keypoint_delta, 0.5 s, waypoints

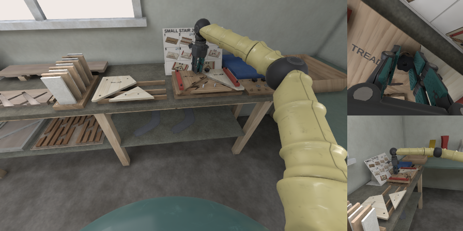R 154 421 858, 0 100 0, 91 0 42, 28. Base. Head -2 45. Camera 493, 0 71 71, 100 0 0

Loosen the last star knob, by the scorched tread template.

R499500500542501479463501518 B500500500
